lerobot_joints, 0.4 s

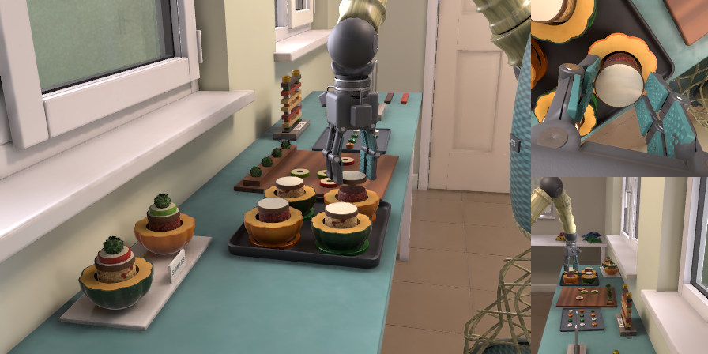R joints 143 -1 52 111 -37 -50 139, 542 177 104, 0 0 -100, -92 -39 0, 54. Torso joints 425. Camera 571 1182 431, 12 -94 -32, -99 -12 -4
{"j1.pos": 142.9, "j2.pos": -1.2, "j3.pos": 51.8, "j4.pos": 110.9, "j5.pos": -37.3, "j6.pos": -49.9, "j7.pos": 139.0, "grip.pos": 48, "t1.pos": 424.7}

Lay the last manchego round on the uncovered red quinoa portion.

{"j1.pos": 142.4, "j2.pos": -1.9, "j3.pos": 50.8, "j4.pos": 111.4, "j5.pos": -37.7, "j6.pos": -48.2, "j7.pos": 139.1, "grip.pos": 47, "t1.pos": 424.7}
